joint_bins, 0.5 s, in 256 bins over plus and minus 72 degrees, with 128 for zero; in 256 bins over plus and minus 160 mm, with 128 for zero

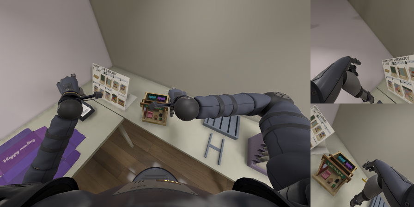R joints 73 35 -85 137 26 -103 92, 450 -81 302, 23 -1 -97, 97 -2 23, 96, tips 16 -12 123, 21 106 124, 4 106 125, -13 107 122, -28 104 103. L joints 1 37 0 132 -19 -69 49, 529 399 350, 62 35 -70, -61 -35 -71, 72, tips 15 12 123, 16 -106 123, 6 -44 74, -10 -40 66, -21 -39 60. Torso joints 798. Base. Head 0 52. Camera 125 0 723, 61 0 -79, 0 -100 0

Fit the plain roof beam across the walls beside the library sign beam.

done
